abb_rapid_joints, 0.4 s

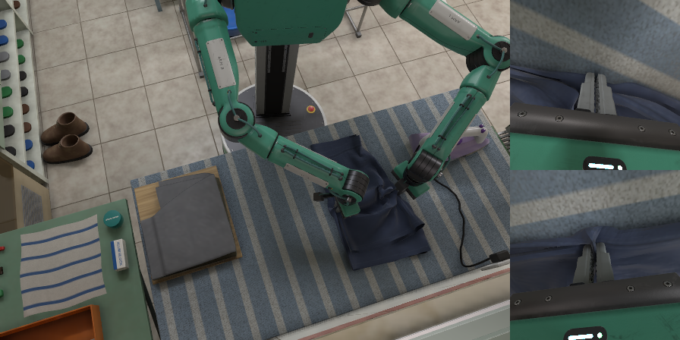R joints 73 -8 -91 53 75 -81 -41, 632 143 839, 0 0 -100, -97 -23 0, 5. L joints 69 56 -89 95 76 -74 -22, 585 356 837, 1 0 -100, 88 47 0, 4. Torso joints 674. Base. Camera 973 -144 2037, -38 2 -93, 6 100 -1
T_ROB_R: MoveAbsJ [72.5,-8.3,-91.5,53.0,75.2,-80.6,-40.7], vmax, fine, tool0;
T_ROB_R: g_MoveTo 5.4;
T_ROB_L: MoveAbsJ [69.2,55.9,-89.0,94.5,76.5,-74.4,-21.5], vmax, fine, tool0;
T_ROB_L: g_MoveTo 3.6;
Set_torso [674.2];
Set_base [0.0,0.0,0.0];

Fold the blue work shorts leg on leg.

T_ROB_R: MoveAbsJ [74.4,-7.2,-90.1,56.2,75.5,-83.0,-39.1], vmax, fine, tool0;
T_ROB_R: g_MoveTo 0.0;
T_ROB_L: MoveAbsJ [71.5,57.1,-87.5,96.8,77.9,-77.9,-21.2], vmax, fine, tool0;
T_ROB_L: g_MoveTo 0.0;
